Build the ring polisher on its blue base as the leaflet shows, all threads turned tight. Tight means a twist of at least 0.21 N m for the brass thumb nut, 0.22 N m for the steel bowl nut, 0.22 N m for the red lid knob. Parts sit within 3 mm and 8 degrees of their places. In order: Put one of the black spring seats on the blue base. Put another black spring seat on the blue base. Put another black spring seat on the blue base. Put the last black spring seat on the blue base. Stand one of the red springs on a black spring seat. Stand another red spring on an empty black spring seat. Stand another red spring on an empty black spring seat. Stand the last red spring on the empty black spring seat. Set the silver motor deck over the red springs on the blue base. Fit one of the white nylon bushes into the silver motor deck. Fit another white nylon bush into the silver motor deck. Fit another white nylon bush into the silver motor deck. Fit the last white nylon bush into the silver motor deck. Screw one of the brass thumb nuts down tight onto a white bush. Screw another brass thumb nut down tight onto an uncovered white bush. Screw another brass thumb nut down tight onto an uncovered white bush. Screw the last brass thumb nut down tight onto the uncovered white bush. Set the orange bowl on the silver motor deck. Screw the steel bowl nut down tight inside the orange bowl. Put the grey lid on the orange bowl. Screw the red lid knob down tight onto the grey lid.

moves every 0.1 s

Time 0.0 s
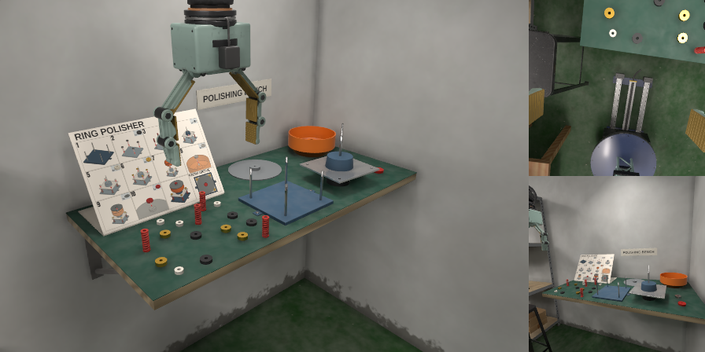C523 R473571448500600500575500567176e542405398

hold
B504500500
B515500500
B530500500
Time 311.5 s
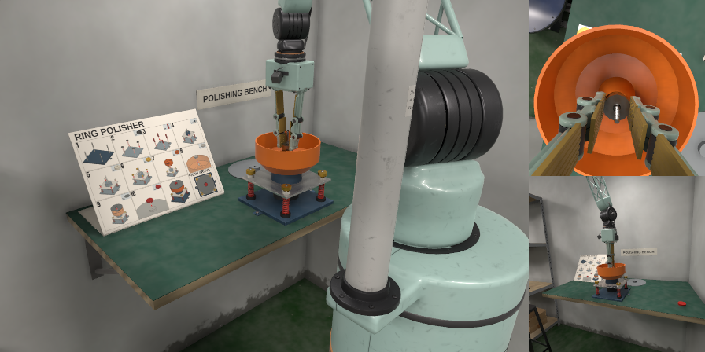C523 R515603562500600500429500570033e531416506

R499500500500540500500
R499500500500540500500
R500500500500540500500
R500500500500541500500
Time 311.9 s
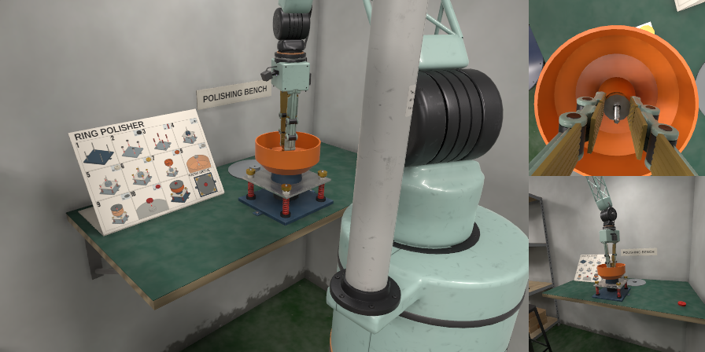C523 R515603562500600500483500598033e531416506

R499500500500541500500
R499500500500540500500
R499500501500540500500
R499500501500540500500
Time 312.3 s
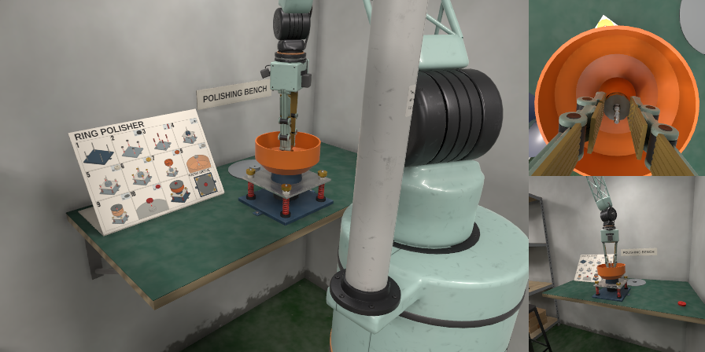C523 R515603562500600500543500590033e531416506

R499500501500541500500
R499500501500541500500
R499500501500540500500
R499500501500540500500
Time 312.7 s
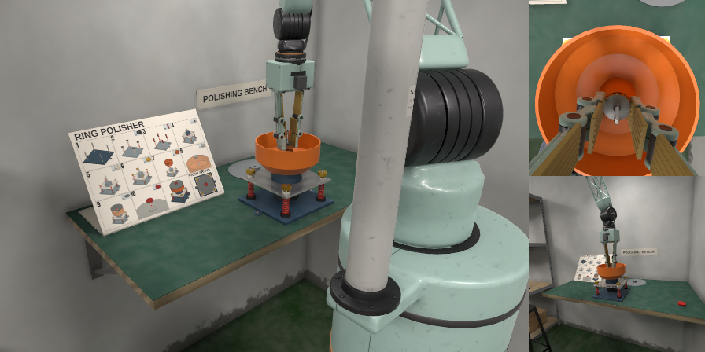C523 R515603562500600500588500548033e531415506

R500500501500540500500
R500500501500540500500
R500500501500540500500
R499500501500541500500
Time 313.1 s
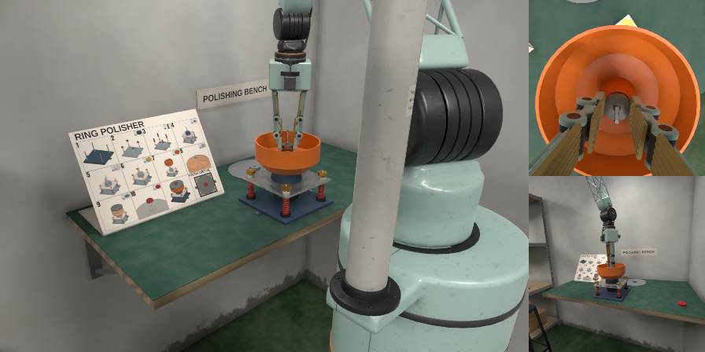C523 R515603562500600500599500488033e531415506

R500500501500541500500
R500500501500540500500
R500500501500540500500
R500500501500540500500
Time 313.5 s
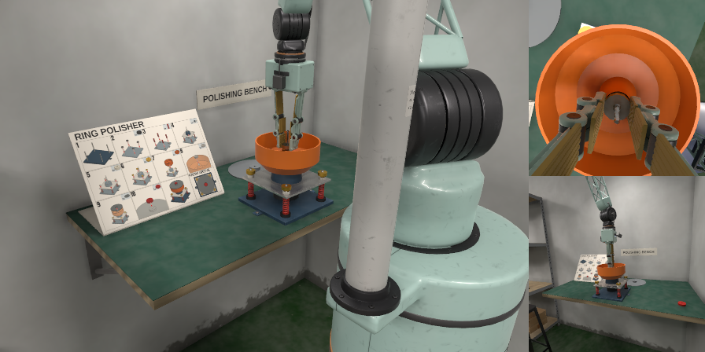C523 R515603562500600500573500432033e531415506

R500500501500541500500
R500500501500541500500
R500500501500540500500
R500500501500540500500
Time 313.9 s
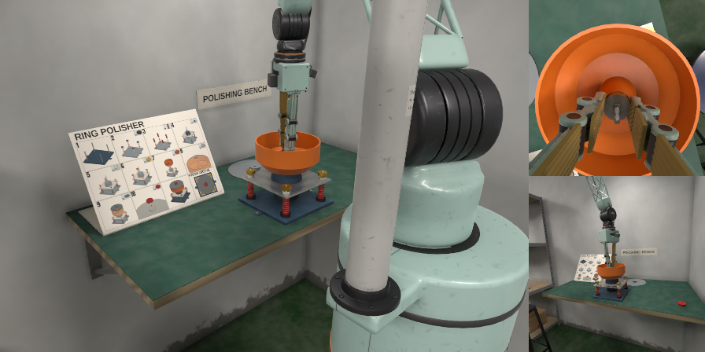C523 R515603562500600500519500402033e531416506

R500500501500540500500
R500500501500540500500
R500500501500541500500
R500500500500541500500
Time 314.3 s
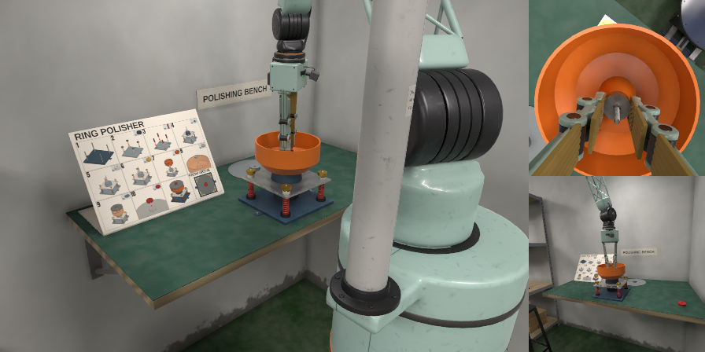C523 R515603562500600500459500409033e531416506

R500500500500540500512
R500500500500534500500
R500500500500526500500
R500500500500509500500
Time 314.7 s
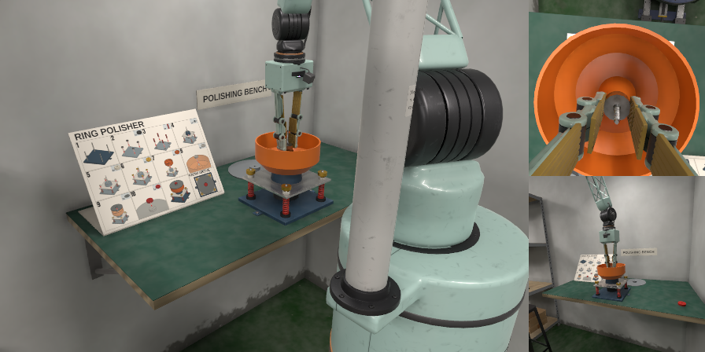C523 R515603562500600500419500442033e531416506

R500500500500490500500
R500500500500475500500
R500500500500465500500
R500500500500460500500
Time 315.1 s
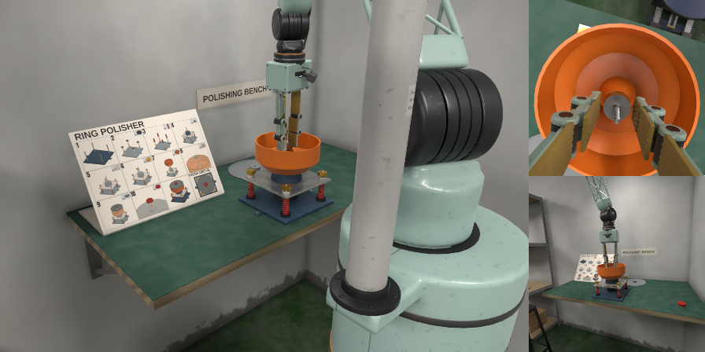C523 R515603563500600500441500419045e531416506

R500500500500459500500
R500500500499460500500
R500500500499460500500
R500500500500460500500
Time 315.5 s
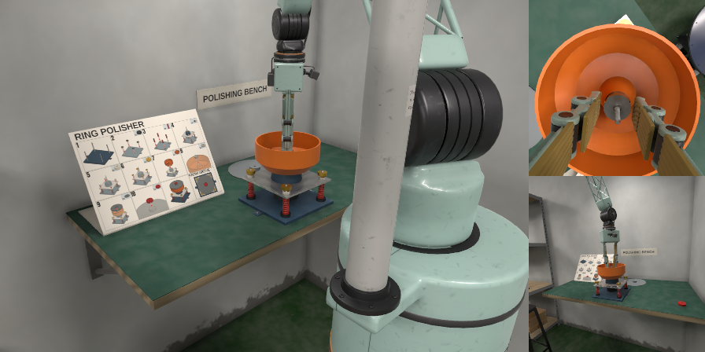C523 R515603563500600500500500400045e531416506

R500500500500459500500
R500500500500459500500
R500500500500460500500
R500500500500460500500
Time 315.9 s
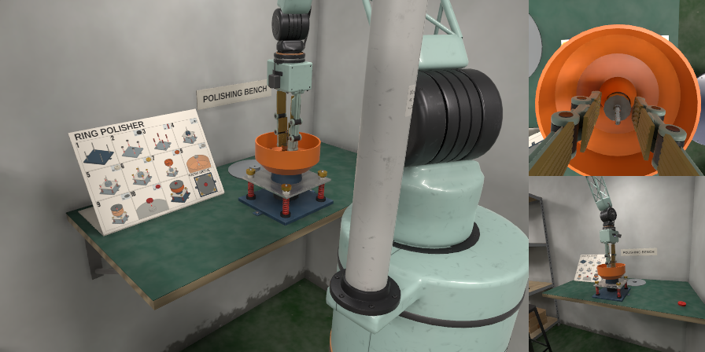C523 R515603562500600500559500419045e531416506

R500500500500460500500
R500500500500460500500
R500500500500460500500
R500500500500460500500
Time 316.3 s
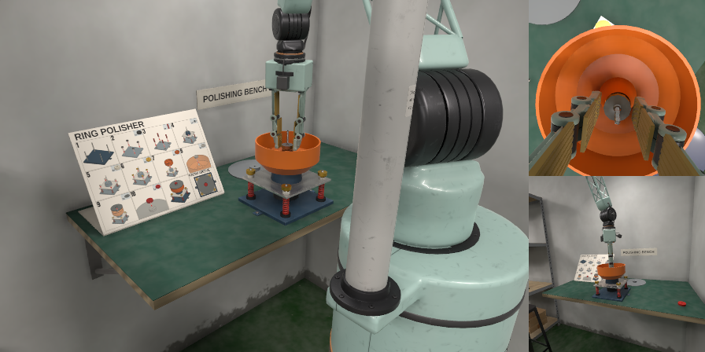C523 R515603562500600500595500468045e531416506

R500500500500460500500
R500500500500459500500
R500500500500460500500
R500500500500460500500
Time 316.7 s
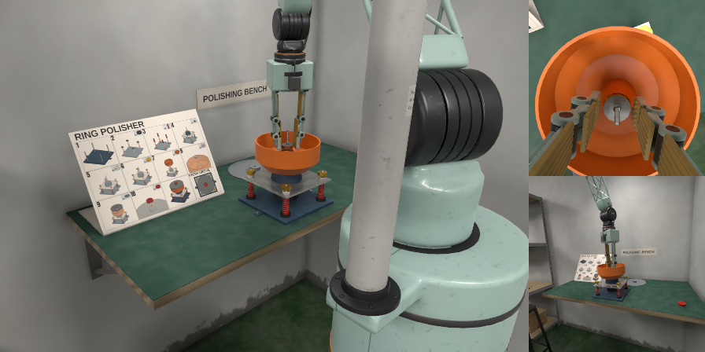C523 R515603563500600500595500530045e531416506

R500500500500460500500
R500500500500460500500
R500500500500460500500
R500500500500460500500
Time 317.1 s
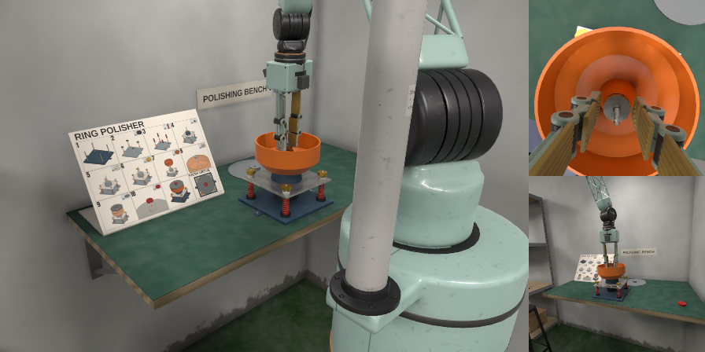C523 R515603562500600500560500580045e531416506

R500500500500459500500
R500500500500459500500
R501500500500460500500
R501500500500460500500
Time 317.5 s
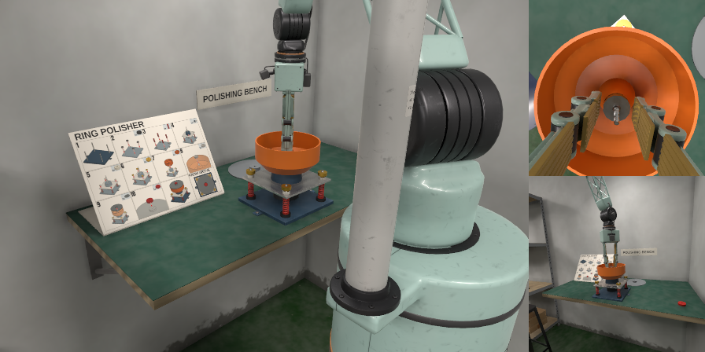C523 R515603562500600500502500600045e531416506

R500500500500460500500
R500500500500460500500
R500500500500460500500
R500500500500460500500
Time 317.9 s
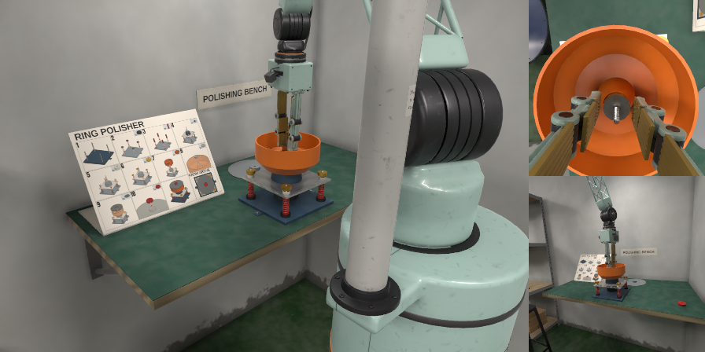C523 R515603563500600500443500582045e531416507

R500500500500465500500
R500500500500472500500
R500500500500482500500
hold
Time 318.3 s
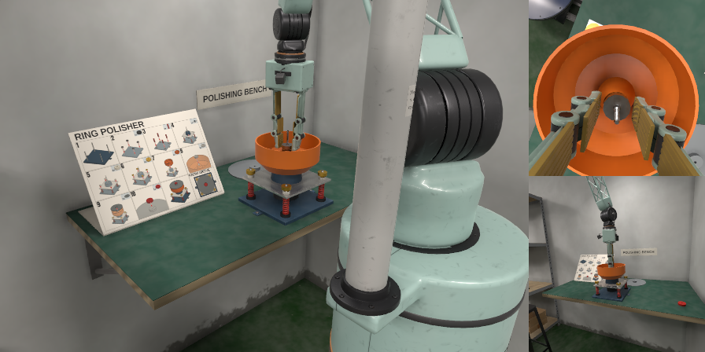C523 R515603562500600500414500551045e531416507

hold
R500500500500500500482
hold
hold
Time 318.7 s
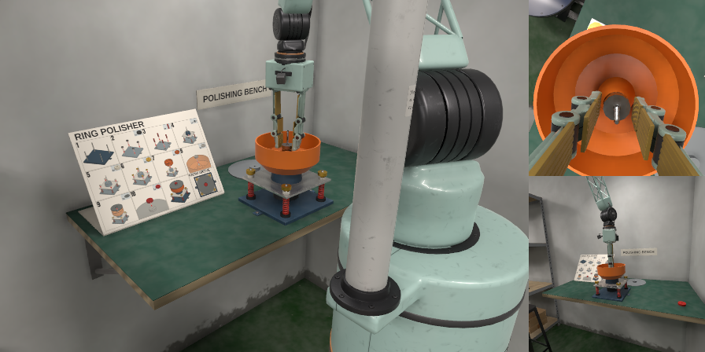C523 R515603562500600500413500550040e531416507

hold
hold
hold
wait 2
R500500500500509500500
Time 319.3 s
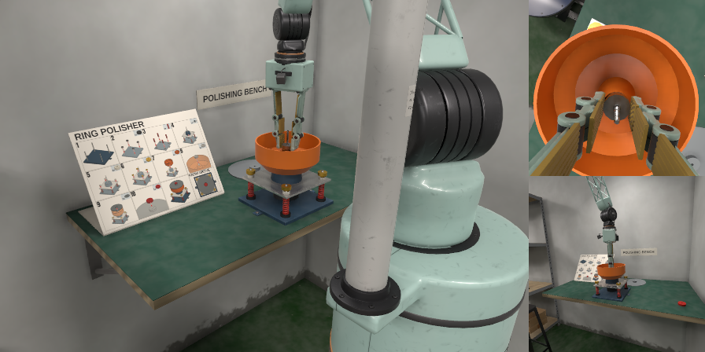C523 R515603562500600500413500550035e531416507

R500500500500518500500
R500500500500528500500
R500500500500536500500
R500500500500540500500
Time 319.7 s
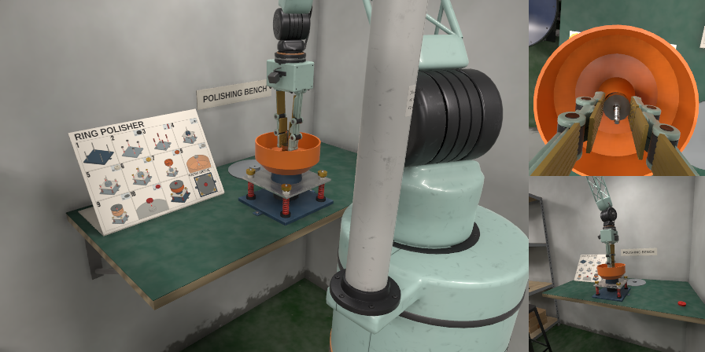C523 R515603562500600500440500580035e531416506

R500500500500540500500
R499500500500540500500
R499500500500540500500
R500500500500541500500
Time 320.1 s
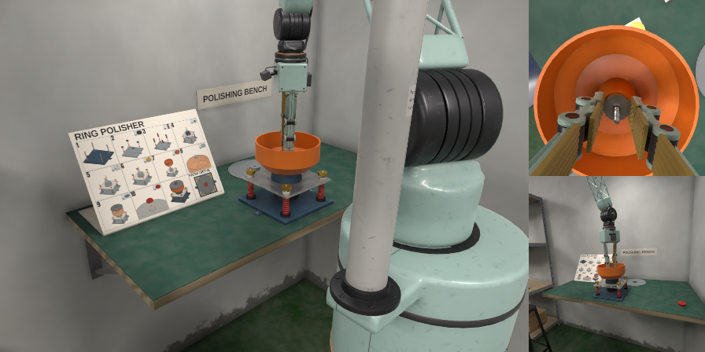C523 R515603562500600500498500600035e531416506

R500500501500540500500
R499500501500540499500
R499500501500540499500
R499500501500541500500
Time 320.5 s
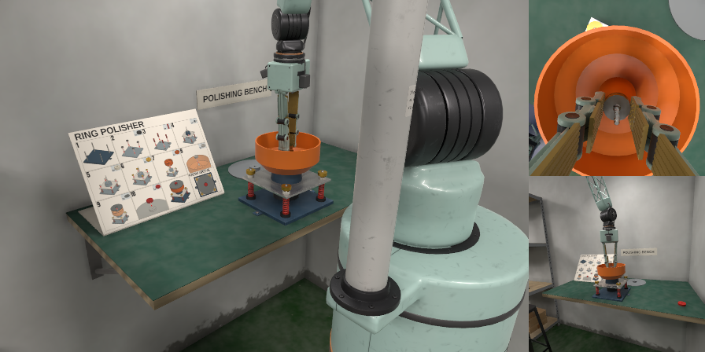C523 R515603562501600499557500582035e531416507

R500500501501541501500
R500500501501540501500
R500500501500540500500
R500500501500540500500
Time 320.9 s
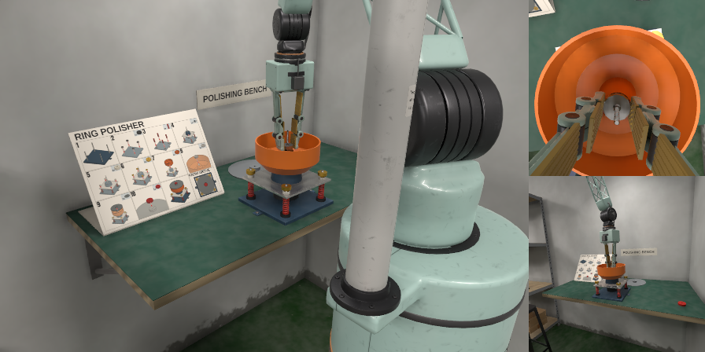C523 R515603562500600500594500533035e531416507

R500500501500540500500
R500500501501541500500
R500500501501541500500
R500500501500540500500
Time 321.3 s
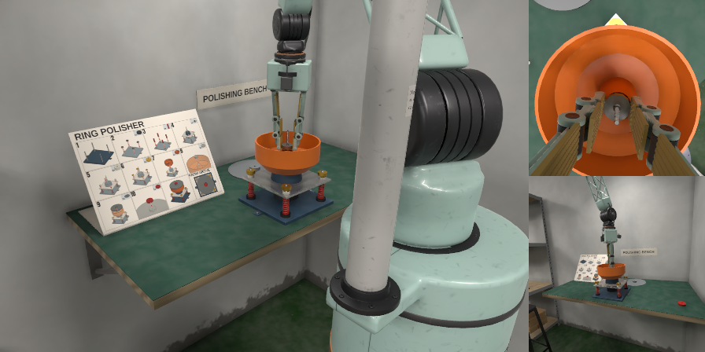C523 R515603562500600500596500472035e531416506

R500500501500540500500
R500500501500541500500
R500500501500541500500
R500500501500540500500
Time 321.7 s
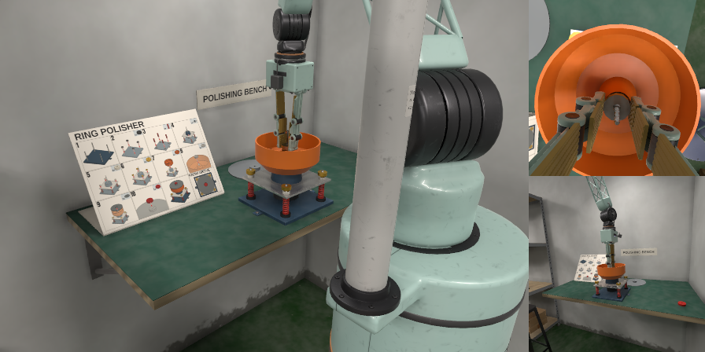C523 R515603562500600500561500421035e531416507

R500500501500540500500
R500500501500541500500
R500500501500541500500
R500500501500540500500
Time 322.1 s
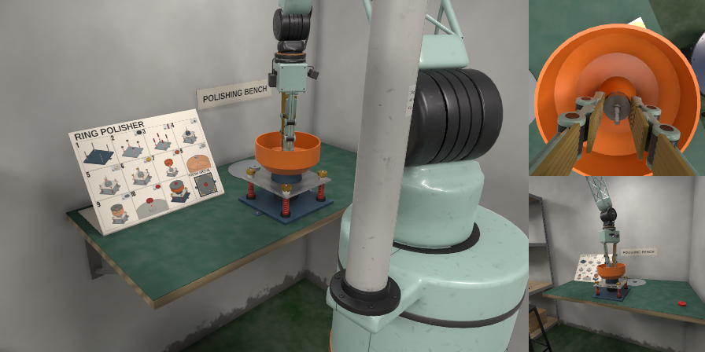C523 R515603562500600500503500400035e531416507

R500500501500540500500
R500500501500540500500
R500500500500540500500
R500500500500540500510
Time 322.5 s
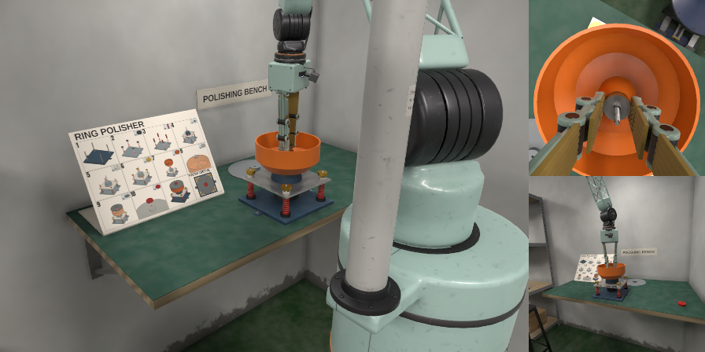C523 R515603562500600500445500417035e531416507

R500500500500534500500
R500500500500526500500
R500500500500509500500
R500499500500491500500
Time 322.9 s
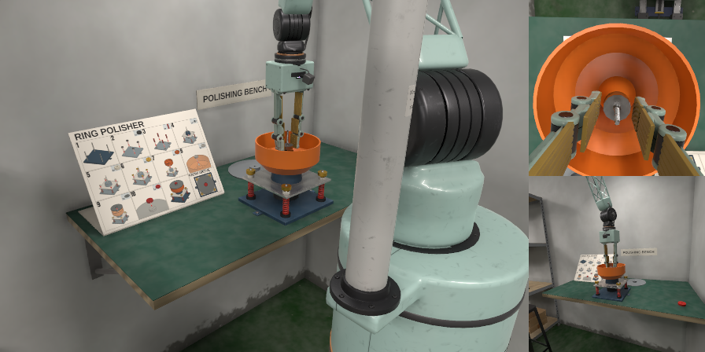C523 R515603562500600500419500442045e531416507

R500500500500475500500
R500500500500464500500
R500500500500460500500
R500500500500460500500
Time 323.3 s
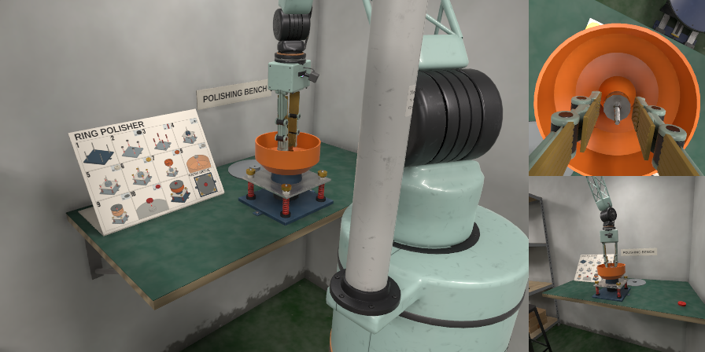C523 R515603562500600500455500411045e531416506

R500500500500460500500
R500500500500459500500
R500500500500459500500
R500500500500460500500
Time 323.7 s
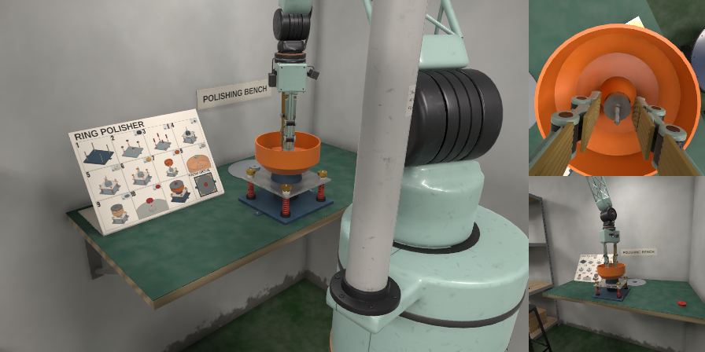C523 R515603562500600500516500401045e531416507

R500500500500460500500
R500500500500460500500
R500500500500460500500
R500500500500460500500
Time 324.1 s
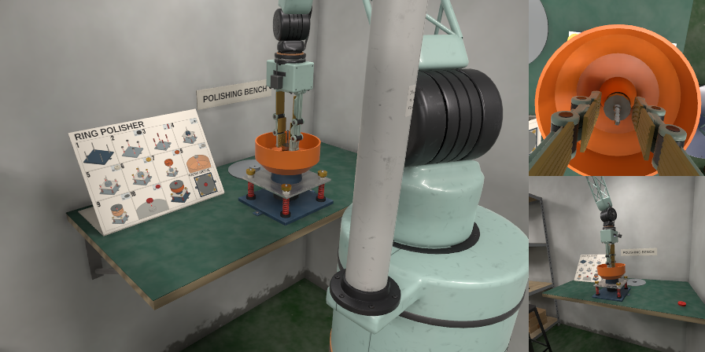C523 R515603562500600500570500429045e531416507

R500500500500459500500
R500500500500460500500
R500500500500460500500
R500500500500460500500
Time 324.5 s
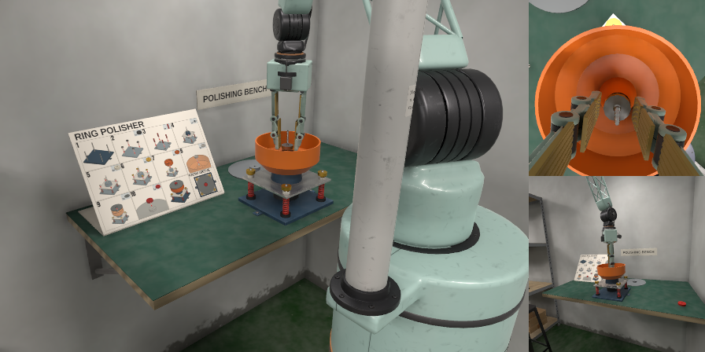C523 R515603562500600500599500484045e531416507

R500500500500460500500
R500500500500460500500
R500500500500460500500
R500500500500460500500
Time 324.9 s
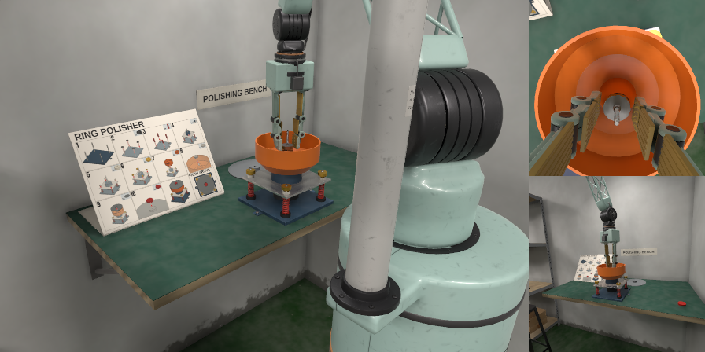C523 R515603562500600500590500544045e531416507

R500500500500460500500
R500500500500459500500
R500500500500460500500
R500500500500460500500
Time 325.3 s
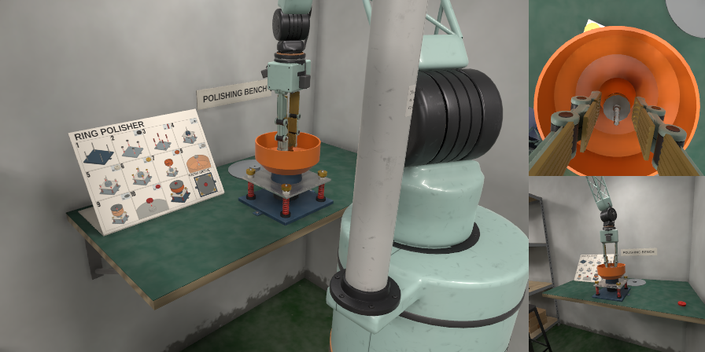C523 R515603562500600500547500588045e531416507

R500500500500460500500
R500500500500459500500
R500500500500460500500
R500500500500460500500
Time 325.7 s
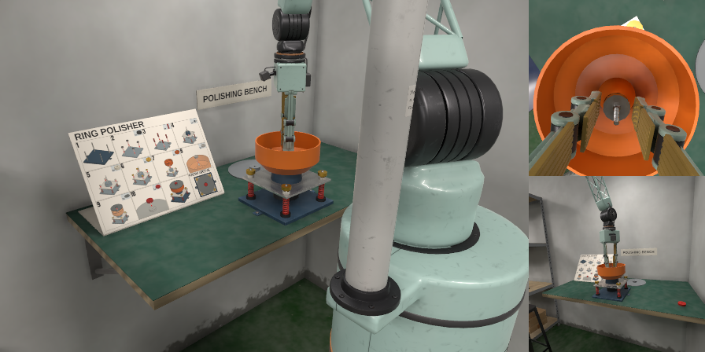C523 R515603562500600500487500599045e531416507

R500500500500460500500
R500500500500460500500
R500500500500460501482
R500500500500464501500
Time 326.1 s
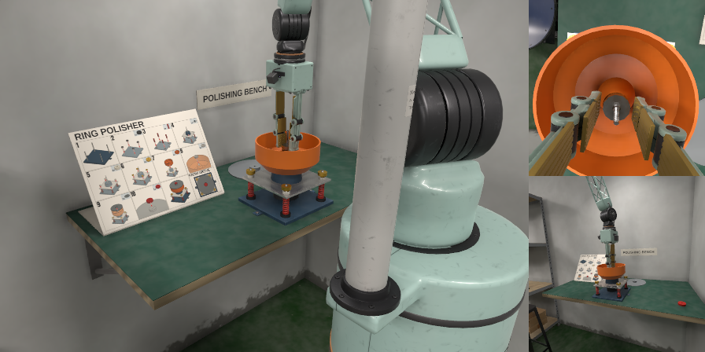C523 R515603562500600500431500573045e531416507

R500500500500472500500
R500500500500488500500
R500500501500506500500
R500500501500522500500
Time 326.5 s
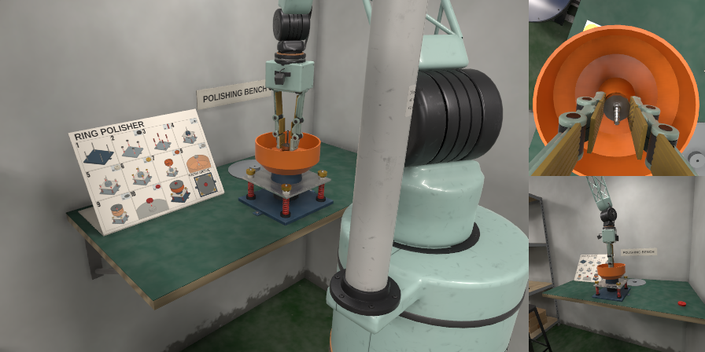C523 R515603562500600500418500558033e531416507

R500500501500533500493
R500500501500539500504
R500500501500540500500
R500500501500541500500
